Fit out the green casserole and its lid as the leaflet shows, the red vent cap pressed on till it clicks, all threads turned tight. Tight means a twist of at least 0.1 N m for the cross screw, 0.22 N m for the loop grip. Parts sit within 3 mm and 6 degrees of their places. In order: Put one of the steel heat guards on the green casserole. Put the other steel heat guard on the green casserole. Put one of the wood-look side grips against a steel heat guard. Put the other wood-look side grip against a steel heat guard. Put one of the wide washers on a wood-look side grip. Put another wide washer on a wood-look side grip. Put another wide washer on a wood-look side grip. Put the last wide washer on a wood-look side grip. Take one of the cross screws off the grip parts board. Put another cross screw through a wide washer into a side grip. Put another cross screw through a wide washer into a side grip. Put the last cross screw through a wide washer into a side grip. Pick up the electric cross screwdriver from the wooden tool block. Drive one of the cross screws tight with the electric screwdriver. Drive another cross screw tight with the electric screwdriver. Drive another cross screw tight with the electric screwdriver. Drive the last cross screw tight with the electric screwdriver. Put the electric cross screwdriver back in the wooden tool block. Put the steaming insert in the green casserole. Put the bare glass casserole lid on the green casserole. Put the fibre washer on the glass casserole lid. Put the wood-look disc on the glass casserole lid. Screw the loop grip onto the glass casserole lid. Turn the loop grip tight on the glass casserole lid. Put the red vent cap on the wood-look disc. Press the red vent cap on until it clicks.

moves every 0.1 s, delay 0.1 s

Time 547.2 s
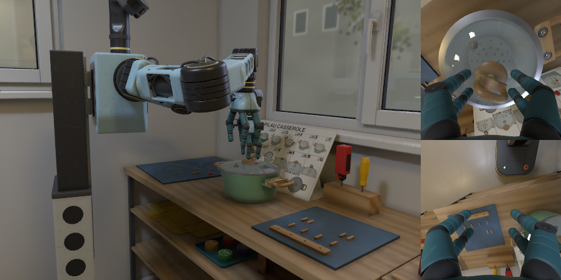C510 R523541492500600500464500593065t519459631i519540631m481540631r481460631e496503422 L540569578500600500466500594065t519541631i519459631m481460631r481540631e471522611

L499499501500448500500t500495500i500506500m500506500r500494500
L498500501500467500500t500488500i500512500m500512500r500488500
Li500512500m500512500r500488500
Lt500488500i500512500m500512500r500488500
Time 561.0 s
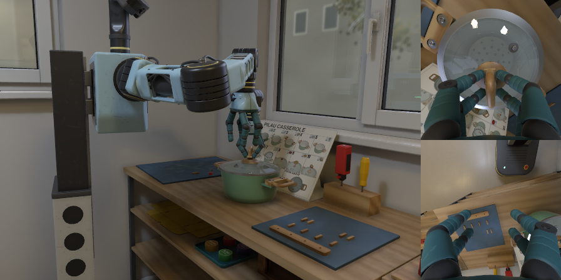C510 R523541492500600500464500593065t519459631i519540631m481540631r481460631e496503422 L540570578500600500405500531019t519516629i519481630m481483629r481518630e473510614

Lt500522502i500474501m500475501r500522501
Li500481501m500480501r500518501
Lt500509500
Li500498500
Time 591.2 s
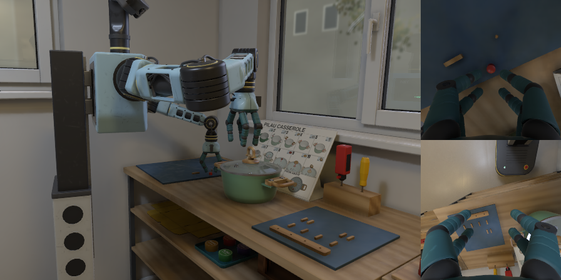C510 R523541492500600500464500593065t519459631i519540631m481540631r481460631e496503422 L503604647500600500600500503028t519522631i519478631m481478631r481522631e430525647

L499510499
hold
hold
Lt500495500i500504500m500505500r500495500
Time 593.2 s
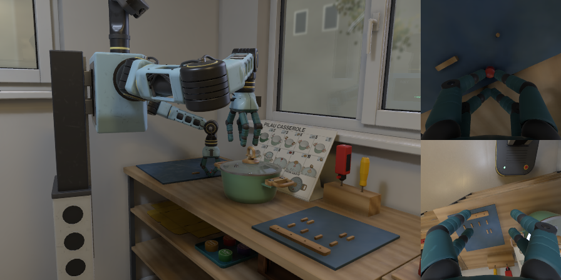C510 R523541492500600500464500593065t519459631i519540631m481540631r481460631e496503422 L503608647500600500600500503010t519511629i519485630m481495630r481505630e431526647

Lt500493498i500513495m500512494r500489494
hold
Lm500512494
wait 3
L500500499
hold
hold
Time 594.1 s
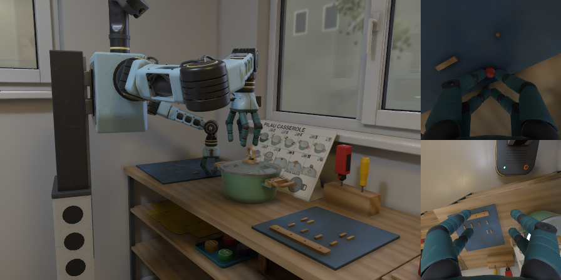C510 R523541492500600500464500593065t519459631i519540631m481540631r481460631e496503422 L503608647500600500600500503011t519512630i519485630m481494630r481505630e431526647

hold
L499492499
L500482496500501500500
L502467486500507500500
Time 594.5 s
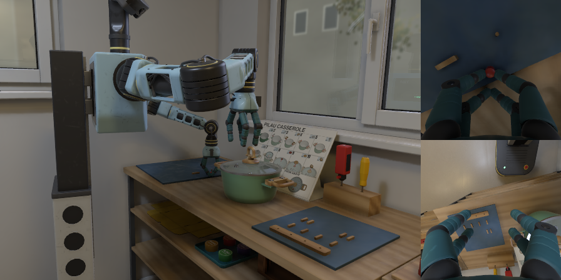C510 R523541492500600500464500593065t519459631i519540631m481540631r481460631e496503422 L503606647500600500600500503011t519512630i519485631m481494630r481505630e430525647

L504455473500513500500
L507445460500519500500t500490496i500517493m500515492r500485492
L509441451500522500500t500487494i500520491m500518490r500482490
L511443442500524500500t500485493i500523489m500521488r500479488
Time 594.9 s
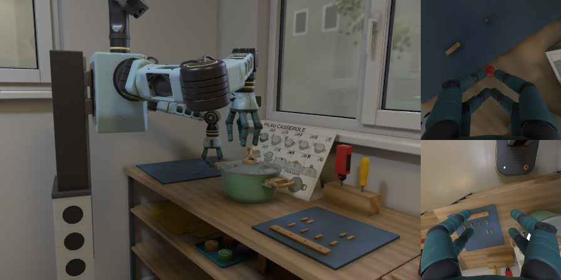C510 R523541492500600500464500593065t519459631i519540631m481540631r481460631e496503422 L505591637501600501599499486011t519512630i519485630m481494630r481505630e430521649

L513450435500524501500t500484492i500525487m500523485r500477485
L514460429500525501500t500482491i500528485m500526483r500474483
L515468424499525501500i500529484m500527482r500473482
L515475420499525501500
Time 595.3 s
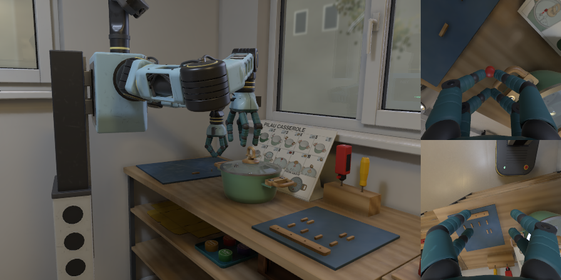C510 R523541492500600500464500593065t519459631i519540631m481540631r481460631e496503422 L509576615500600501592500460010t519511630i519485630m481495630r481505630e439519646

L515480419499525500500t500484493i500526486m500524485r500477485
L515485418499524500500t500483492i500528485m500525484r500475484
L515489418499524500500t500485493i500525487m500523486r500477486
L515492419500524500500t500483492i500528485m500525484r500475484
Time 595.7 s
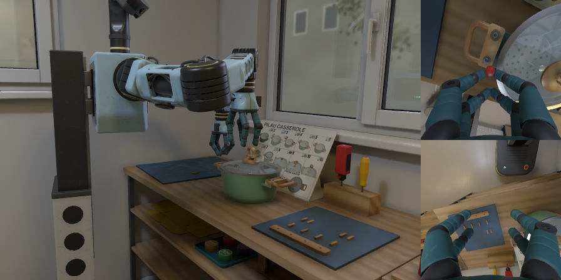C510 R523541492500600500464500593065t519459631i519540631m481540631r481460631e496503422 L514571589500600500578500437010t519511630i519485630m481495630r481505630e454519636

L514495422500523500500t500482491i500529483m500527482r500473482
L512497433500520499500t500484493i500527486m500524485r500476485
L509498448499515499500t500483491i500529483m500527482r500474482
L505498468499510499500
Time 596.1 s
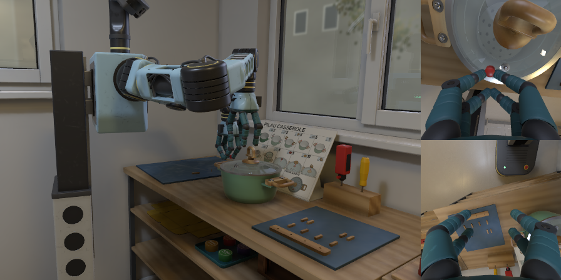C510 R523541491500600500464500593065t519459631i519540631m481540631r481460631e496503422 L518570566499600501561501421010t519511630i519485630m481495630r481505630e466519622

hold
L499499496t500485493i500526486m500523485r500477485
Lt500491497i500518492m500515492r500485492
Lt500494498i500514494m500511494r500489494
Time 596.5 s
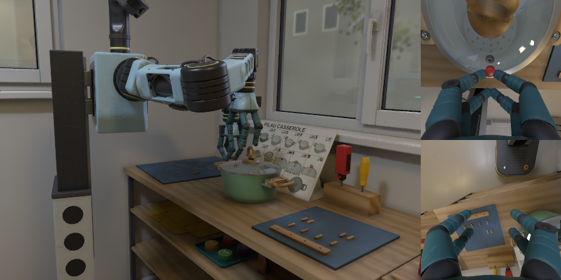C510 R523541492500600500464500593065t519459631i519540631m481540631r481460631e496503422 L519570562500600500557500418010t519511630i519485630m481495630r481505630e468519619

hold
hold
Li500513495
hold
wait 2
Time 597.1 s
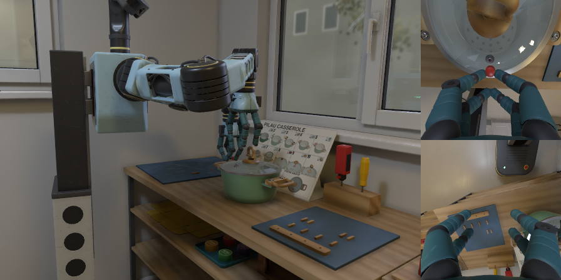C510 R523541492500600500464500593065t519459631i519540631m481540631r481460631e496503422 L519570562500600500557500418011t519512630i519485630m481494630r481505630e468519619

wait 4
L504502506
L509505509
L510508510
L507509507
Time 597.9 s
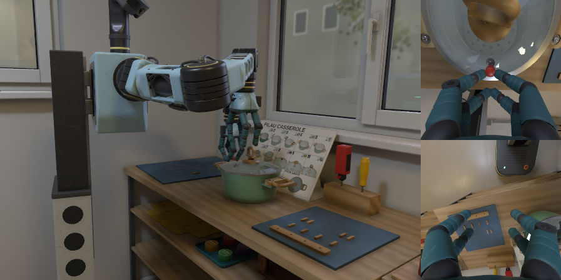C510 R523541492500600500464500593065t519459631i519540631m481540631r481460631e496503422 L521571564500600500557500418011t519512630i519485630m481494630r481505630e468519619

hold
hold
hold
hold
hold
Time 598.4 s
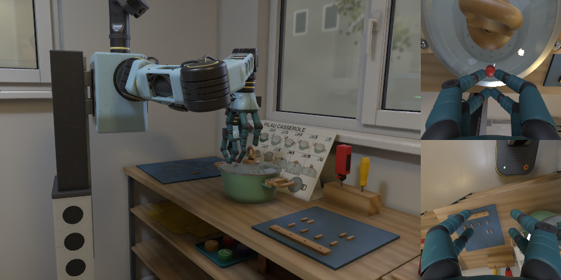C510 R523541492500600500464500593065t519459631i519540631m481540631r481460631e496503422 L522573565500600500557500418011t519512630i519485630m481494630r481505630e468520619

L499501500
L499502500
L499503500
hold
L498502501
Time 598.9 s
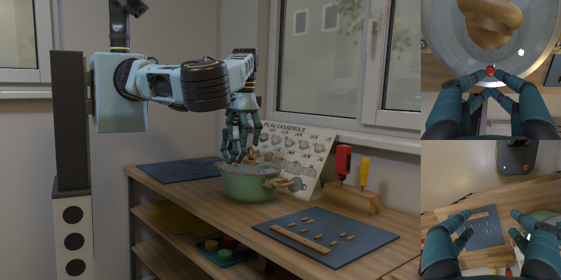C510 R523541492500600500464500593065t519459631i519540631m481540631r481460631e496503422 L522573565500600500557500418011t519512630i519485630m481494630r481505630e468520619

L498502501
L498502500
L499502500
L499503500t499490496i501516493m500515492r500485492
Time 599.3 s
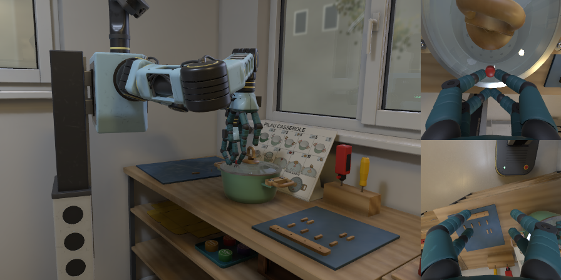C510 R523541492500600500464500593065t519459631i519540631m481540631r481460631e496503422 L522574565500600500557500418011t519512630i519485630m481494630r481505630e468520619

L499499501t499487494i501521490m500519489r500481489
Lt500486494i501523489m500521488r500479488
Li501522489
Li501522489r500480488
